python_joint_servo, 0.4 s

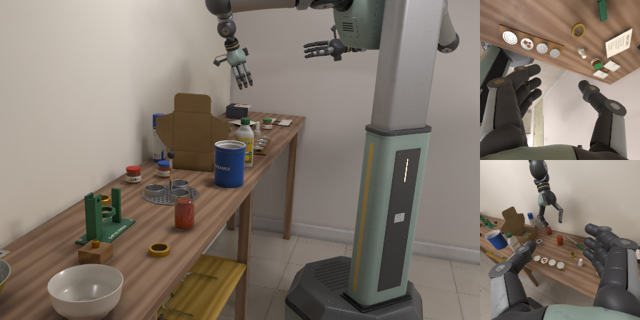R joints 27 58 -51 128 -20 4 144, 455 -7 398, 30 93 -20, 95 -31 1, 79, tips 0 -49 145, 23 47 147, 0 47 147, -23 47 147. L joints 72 65 -80 101 -70 10 -74, 507 291 275, 4 -40 -92, 94 -29 17, 61, tips 0 40 145, 23 -39 147, 0 -39 147, -23 -39 147. Torso joints 860. Base. Camera -1400 1315 590, 84 -45 -29, -46 -89 4
right.servo_j([0.471, 1.016, -0.889, 2.227, -0.347, 0.066, 2.512])
right.gripper.move(0.079)
right.move_thumb(0.000, -0.049, 0.145)
right.move_index(0.023, 0.047, 0.147)
right.move_middle(0.000, 0.047, 0.147)
right.move_ring(-0.023, 0.047, 0.147)
left.servo_j([1.262, 1.143, -1.400, 1.759, -1.216, 0.167, -1.296])
left.gripper.move(0.061)
left.move_thumb(0.000, 0.040, 0.145)
left.move_index(0.023, -0.039, 0.147)
left.move_middle(0.000, -0.039, 0.147)
left.move_ring(-0.023, -0.039, 0.147)
torso.move(0.860)
base.move(0.000, 0.000, 0.000)

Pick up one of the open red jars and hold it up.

right.servo_j([0.470, 1.016, -0.890, 2.227, -0.346, 0.067, 2.510])
right.move_thumb(0.000, -0.049, 0.144)
left.servo_j([1.515, 1.018, -1.729, 1.654, -1.214, 0.183, -1.193])
left.gripper.move(0.062)
